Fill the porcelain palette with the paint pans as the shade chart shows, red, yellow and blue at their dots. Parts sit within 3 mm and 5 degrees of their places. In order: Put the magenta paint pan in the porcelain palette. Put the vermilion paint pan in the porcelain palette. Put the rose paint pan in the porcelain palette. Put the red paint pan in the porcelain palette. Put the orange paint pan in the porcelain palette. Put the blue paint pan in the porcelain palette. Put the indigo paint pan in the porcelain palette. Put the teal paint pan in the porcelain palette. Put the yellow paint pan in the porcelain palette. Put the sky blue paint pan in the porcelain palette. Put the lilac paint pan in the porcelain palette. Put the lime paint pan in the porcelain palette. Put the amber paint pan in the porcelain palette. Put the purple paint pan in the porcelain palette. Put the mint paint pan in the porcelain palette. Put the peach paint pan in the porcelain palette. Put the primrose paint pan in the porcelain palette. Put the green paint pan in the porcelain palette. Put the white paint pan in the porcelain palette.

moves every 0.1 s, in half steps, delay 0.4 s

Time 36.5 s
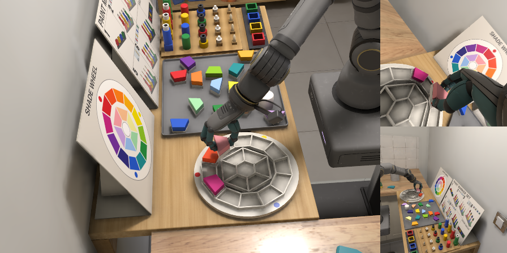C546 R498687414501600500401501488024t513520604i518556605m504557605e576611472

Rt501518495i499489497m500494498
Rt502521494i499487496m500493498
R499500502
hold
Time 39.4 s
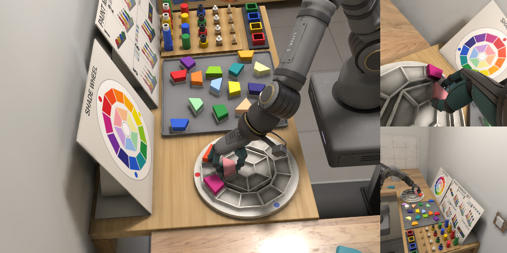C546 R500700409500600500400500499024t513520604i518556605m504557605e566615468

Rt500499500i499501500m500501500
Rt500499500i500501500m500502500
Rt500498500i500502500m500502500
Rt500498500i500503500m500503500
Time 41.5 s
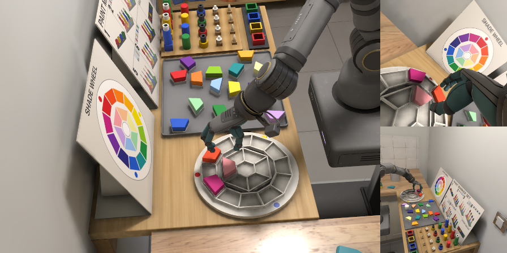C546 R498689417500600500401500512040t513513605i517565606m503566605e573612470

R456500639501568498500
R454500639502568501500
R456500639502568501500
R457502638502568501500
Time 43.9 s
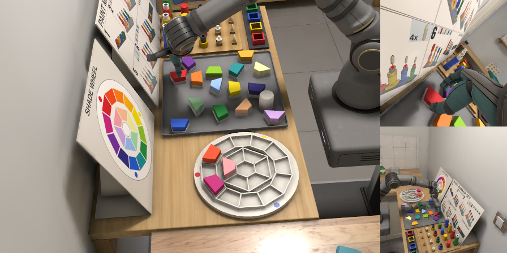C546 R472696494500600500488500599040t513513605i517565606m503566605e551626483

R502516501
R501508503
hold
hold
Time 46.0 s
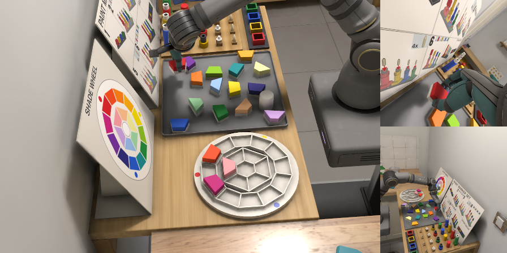C546 R473690491500600500483500599025t513521604i517558605m504559605e554623482

R529498342498422499500i500494499
R530498340499422497500t501512497i500492498m500497499
R529500342498422499500t501518495i499488497m500495498
R528500342498422499500t502523493i499484495m500493498
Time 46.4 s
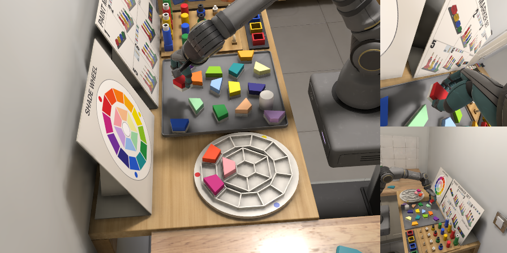C546 R477687467500600500445499583026t513519605i518558605m503559605e562617478

R528502346498424499500t502523493m500492498
R524504362498432499500
R520506386498442499500m500493498e475512493
R513510419498458499500t502521494i500486496e474512496
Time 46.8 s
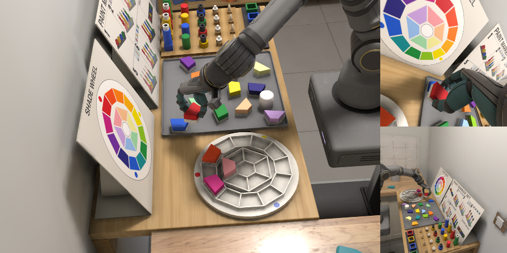C546 R483686438500600500412500548026t513520604i518558605m503559605e567615474

R509514448500472500500t502519495i500487497m500495498e477512498
R504526474t502517495i500488497
R501536492t502515496i499489497m501496498
R499528502497500501500t501513497i499491498m501496499
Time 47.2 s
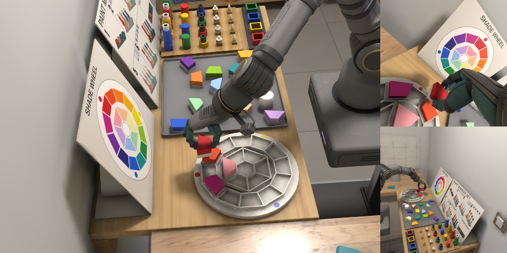C546 R488687414500600500400500508025t513520604i517558605m503559605e564616471

R499514502t501512497
hold
R499500502m500496499
Rt501513497
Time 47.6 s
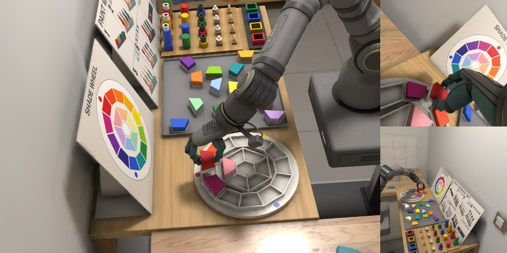C546 R489692409500600501400500500026t513520604i518558606m503559605e561618470

Rt501515496i500489497
R500504504
R500512504500502500500
R500520504m500495498
R501524503t502516496i499489497
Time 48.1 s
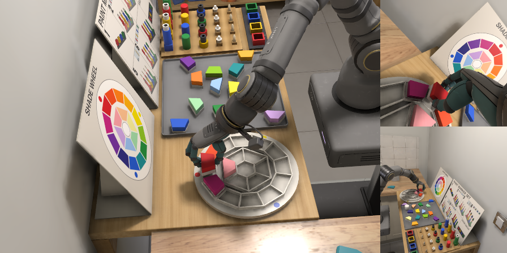C546 R489693409500600500400500500026t513520604i517558606m504559605e560618470

R499522502
R499520502i499488497
R499518502t502517496m500495499
R499514502
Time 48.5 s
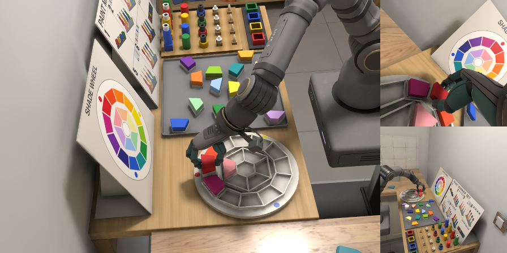C546 R489696409500600500400500501026t513520604i518558606m504559605e560618469

R499508502
Rt501516496i500488497
Rt501514496i500490497m500496499
Rt501513497i500491498m500497499
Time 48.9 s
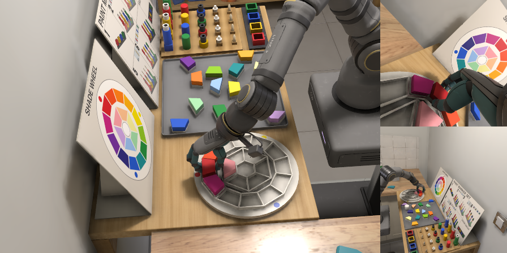C546 R489700410500600500400500501026t514520605i517558606m503559605e559619469

Rt501512497
Rt500509498i500494498m500498499
Rt500503500i500498500m500499500
Rt500499500i500501500m500501500
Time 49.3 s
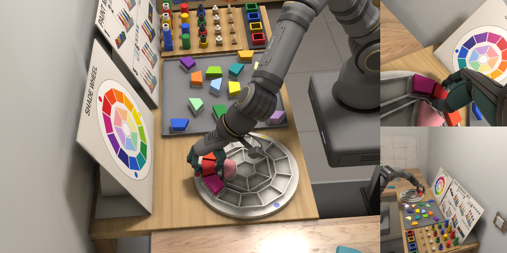C546 R489701410500600500400500501026t513520605i518558606m503559605e558620469

Rt500499500i500501500m500501500
Rt500498500i500502500m500502500
Rt500498500i500502500m500503500
Rt500498500i500502500
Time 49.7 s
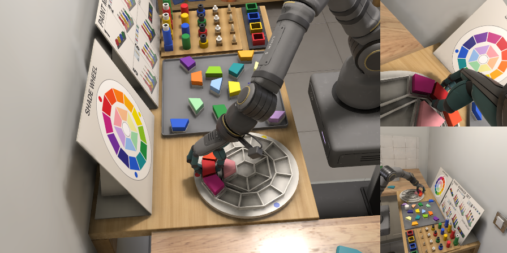C546 R489701410500600500400500501028t513519605i518559606m503560605e558620469

Ri500502500m500501500
hold
hold
hold
R499498502
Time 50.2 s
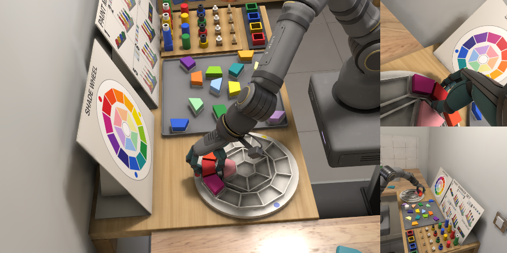C546 R489700410500600500400500501033t513517605i518561606m503563605e558620469

R497492501t500499500
R497466501
R499440504
R502436518
R507452537
R513470569
R517480596
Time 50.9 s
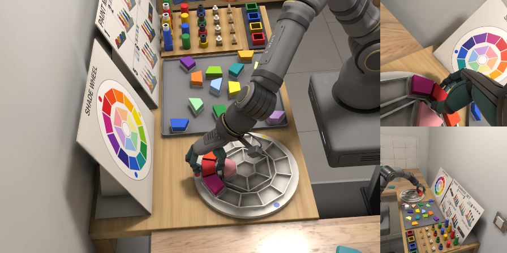C546 R488699410500600500400500501034t513516605i518563606m503563605e559619469

R522488624501500498500
R523492639
R520498651
R512498654
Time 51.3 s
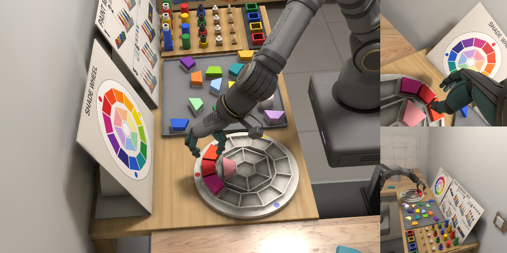C546 R489690415500600500400500501034t513516605i518563606m503563605e566615472

R500498654500498500500
R487498653
R475500651
R468504648
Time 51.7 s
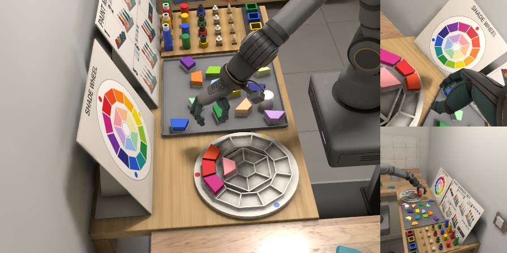C546 R493688435500600500400500501034t513516605i518563606m503563605e585609471

R464508630
R467514610
R476518576
R485524552
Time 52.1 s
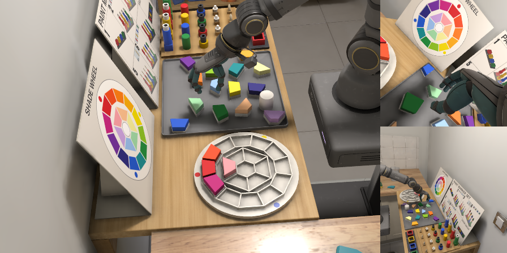C546 R492688466500600499400500500034t513516605i518563606m503563605e589609470

R493532525
R496536511
R499528502
hold
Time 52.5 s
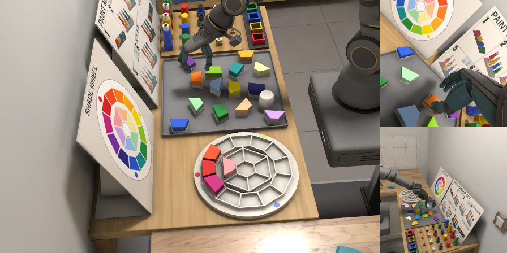C546 R486690486500600499400500500034t513516605i518563606m503563605e582610478

hold
hold
hold
R498498499t500498500i500503500m500503500
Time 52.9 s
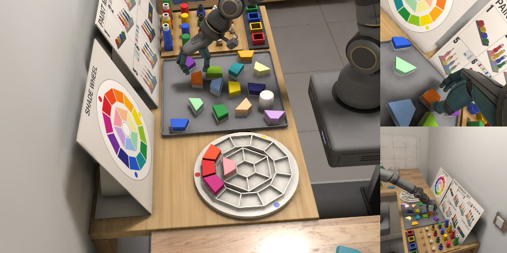C546 R485696490500600500400500500034t513516605i518563606m503563605e578611482

R498502499500498500500
R498516499
R498532499
R498536499
R500530500
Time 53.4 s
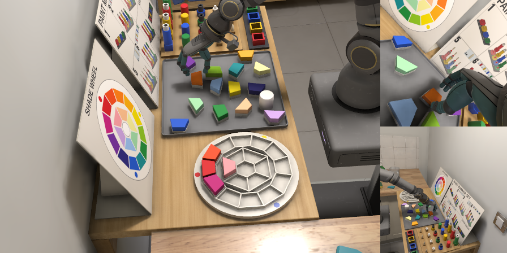C546 R485696489500600500400500500037t513515605i518564606m503564605e578611482

R500518500
hold
hold
hold
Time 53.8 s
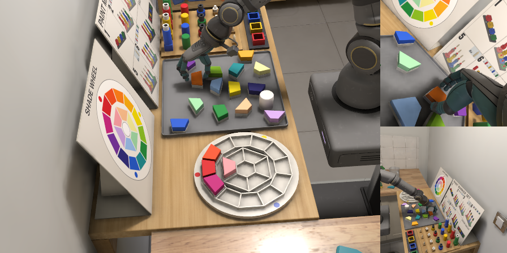C546 R485700489500600500400500499039t513514605i518566606m503566605e576612483

Rt500504500i500496500m500497500
R499498502t500506500i500494500m500495500
Rt500506500i500493500m500495500
Rt500505500i500495500m500495500
Rt500506499i500495499m500498500
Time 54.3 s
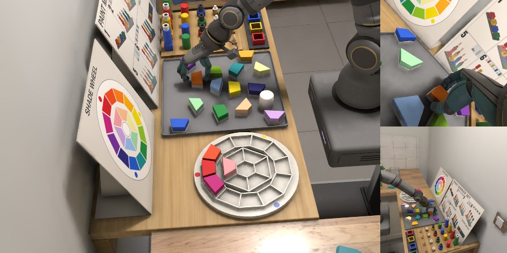C546 R485703489500600500400500499039t513514605i518565606m503566605e575612484

Rt501519494i499487496m500495498
R500494500t503530489i499480493m500491497
R500460500t502526491i499483494m500492497
R500426500i500482494m501491497
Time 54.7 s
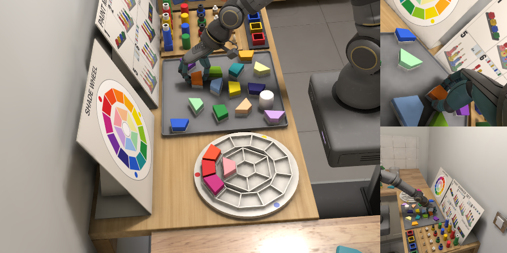C546 R485702489500600500400500499028t513519605i518559606m503560606e575612484

R502418490500490500500t502522492i500484495m501492497
R504438478500478500500t502520494i500486496m501493498
R509462459500458500500t502517495i499488497m500494498
R512474440500440500500t502515496i499489497m500495499
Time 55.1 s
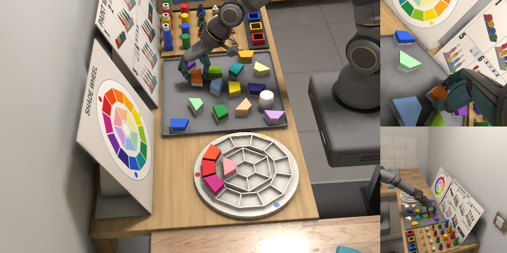C546 R485699489500600500400500499025t513521604i517558605m503559605e576612483

R517482421500422500500t502514497i499490498m500496499
R519488409500410500500t501512497i499491498e491504518
R521494403498404499500
R523498404498404499500t501512497
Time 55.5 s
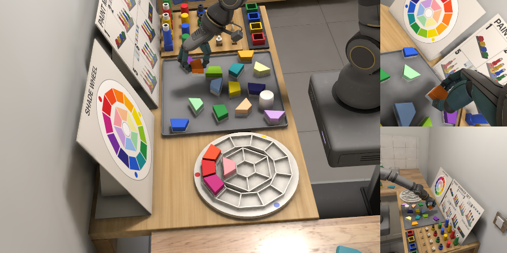C546 R486688484500600500402500483026t513521604i518558605m504559605e581610479

R524500402498402499500i500491498
R522500401498402499500t501514496i500489497
R522500401498402499500t501516496m500495498
R522500401500404500500i500488497
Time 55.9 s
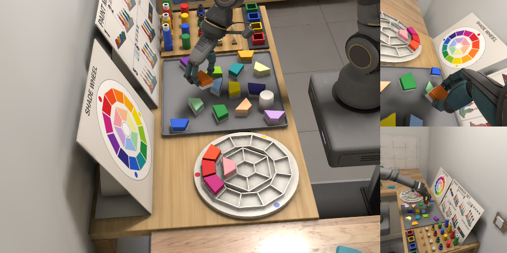C546 R490686468500600501425500434026t513520604i517559606m504559605e581610481

R524502402500404500500t502518495m500494498
R523502404500406500500t502519494i499487496
R519504415498416499500t502519495
R516506429498430499500
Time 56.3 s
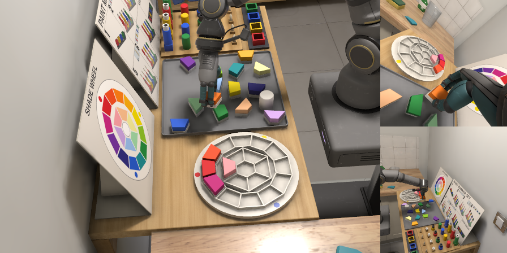C546 R494686450500600500477500403026t513520604i518558605m504559605e572614487

R512510451498450499500
R508516469500468500500
R504526484500484500500
R502536494t502517495i500488497m500495499
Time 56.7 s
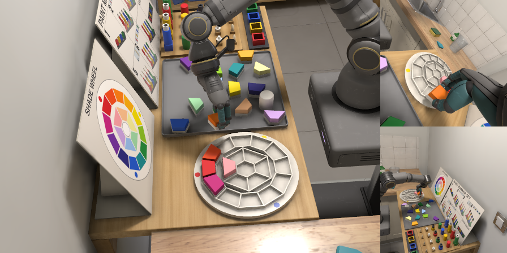C546 R498687434500600500532500405026t513520604i517558605m503559605e558621488

R502528501
Rt502516496i500489497
R499502502
hold
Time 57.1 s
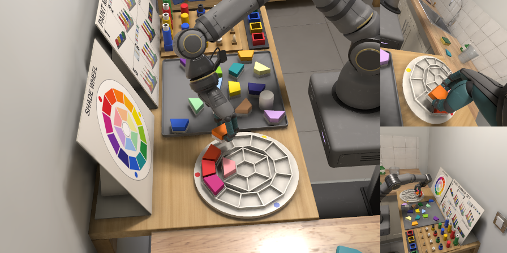C546 R500690428500600500550500414026t513520604i517558605m503559605e551627486

Rt501515496m500496498
Ri499490497
R499504502m500496499
R499512502500502500500t501516496i499489497
R501520503t502519495i500487497m500495499
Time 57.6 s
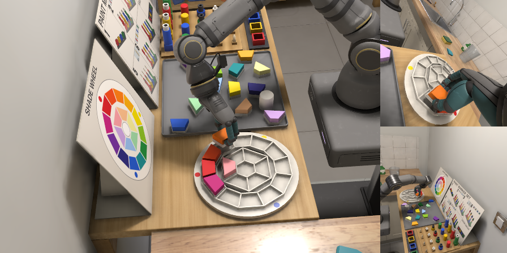C546 R500693428500600500550500414026t513520604i518558605m503559605e550628486

R501524503t502520494m500494498
R499524502t502519494
R500522500t501517495m500495498
R500518500t501515496i499488497
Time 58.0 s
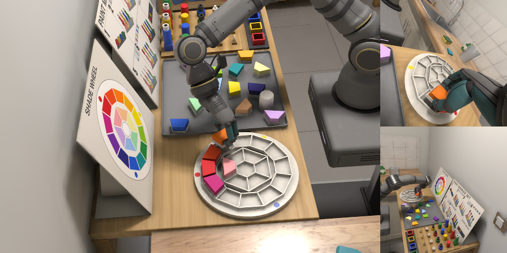C546 R500694428500600500550500413026t513520604i517558605m503559605e550628486

R500514500t501514496i499489497
Rm500496499
hold
Rt501517496i500488497m501495499
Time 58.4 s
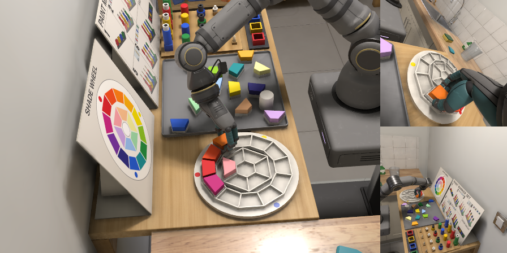C546 R500699428500600500550500413026t513521604i518558606m503559605e549629487

Rt502519495i500487497
Rt502520494i499487496
Rt501515496i499490497m500496498
Rt500505499i500497499m500498499
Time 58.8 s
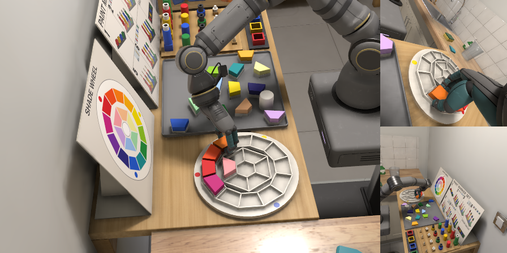C546 R500701428500600500550500413026t513520604i518558605m503559605e548630487

Rt500499500i500501500m500501500
Rt500499500i500501500m500501500
Rt500498500i500502500m500502500
Rt500498500i500502500m500503500
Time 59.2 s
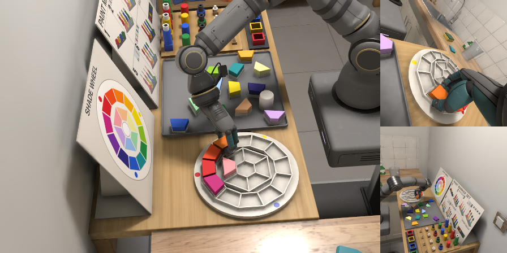C546 R500700428500600500550500413026t513520604i518558605m504559605e548630487

Rt500495500i500506500m500506500
Ri500505500m500504500
hold
hold
R499494502
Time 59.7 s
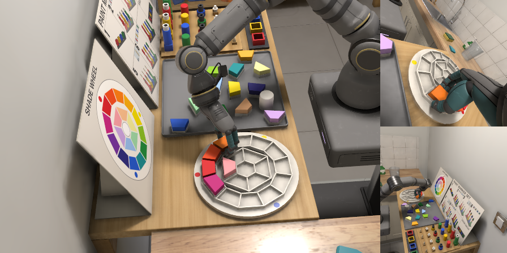C546 R500700428500600500550500413031t513517605i518561606m504562605e548630487

R499466502
R499438504500502500500
R490434509500508500500
R478452519500516500500
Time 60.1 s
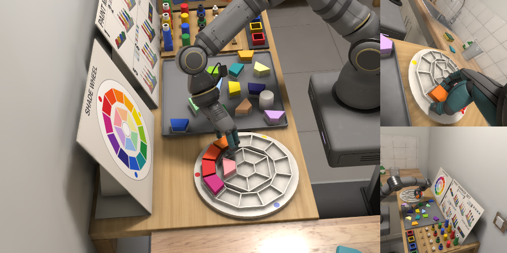C546 R500700428500600500550500413040t513513605i518566606m504565605e548630487

R453472534500530500500
R435482548500542500500
R415490562500554500500
R406496569500562500500
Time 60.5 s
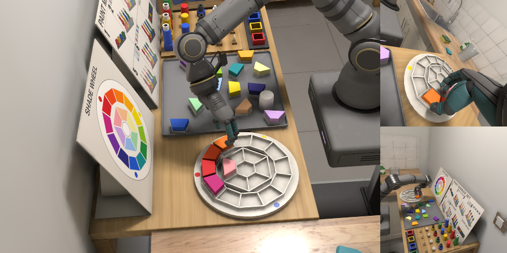C546 R499691429500600500547500412040t513513605i518566606m504565605e550627486

R409504566500560500500
R423510557500550500500
R447518540500536500500
R464524527501524503500
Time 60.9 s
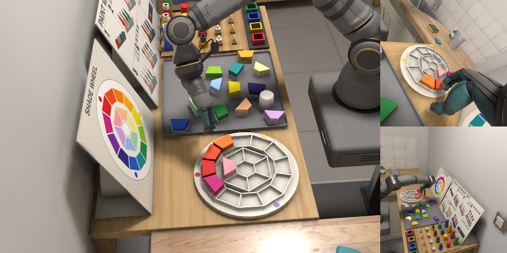C546 R487688437500600500522500402040t513513605i518566606m504565605e550628488

R482532513
R493536506
R499528502500500500500
hold
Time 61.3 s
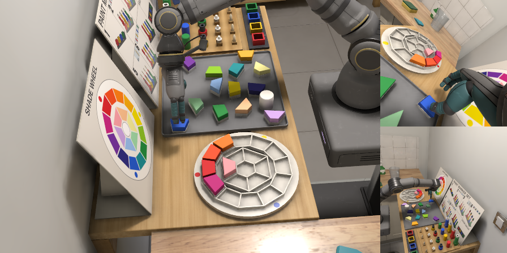C546 R474690446501600500493500400040t513513605i518566606m504565605e548631490

hold
hold
R501516498
R503530499
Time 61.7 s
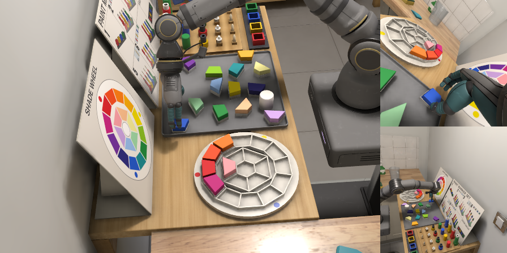C546 R472696447500600500489500401040t513513605i518566606m504565605e546633491

R503536499
R502528501
R499516502
R499506502
hold
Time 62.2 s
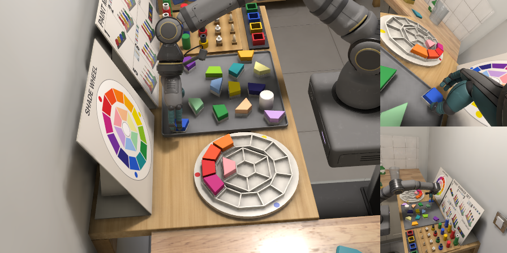C546 R472698447500600500489500401040t513513605i518566606m504565605e546633491

hold
Rt500506500i500494500m500495500
hold
Rt499506500i500494500m500495500
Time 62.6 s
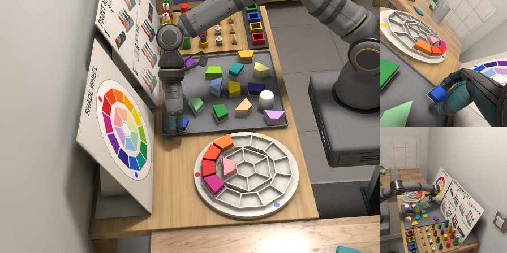C546 R472702447500600500490500401040t513513605i518566606m504565605e545635491

Rt499505500i500495500m500495500
Rt500509498i499493498m500498499
Rt502521494i499486496m500494498
Rt504532487i499480492m500491496
Rt504529488i499481493m500491497
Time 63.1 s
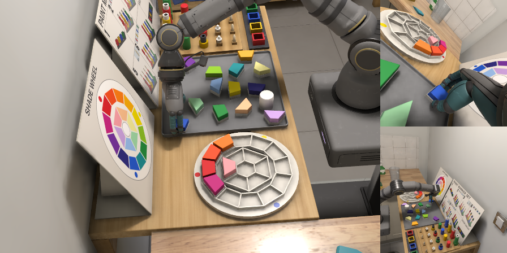C546 R472702447500600500490500401029t513518605i518560606m504560605e545635491

R500478500t503529489i499480493m500490497
R500440500t503528489
R503418497500506500500t503526490i500481494
R509426488500516500500t502522493i500484496m500493498
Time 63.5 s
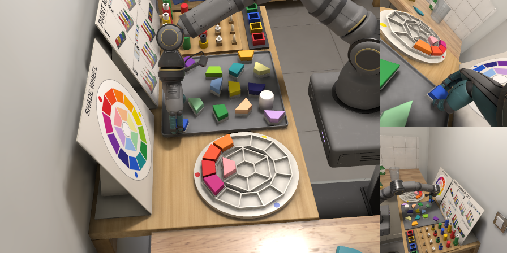C546 R472702447500600500490500401025t513521604i518558605m504559605e545635491

R517448472500534500500t501518495i500487497m500494499
R527466457500554500500t501514496i500489497m500495499
R538478439500572500500t501511497i500491498m501496499
R546486428500588500500t500508498i500493498m501497499
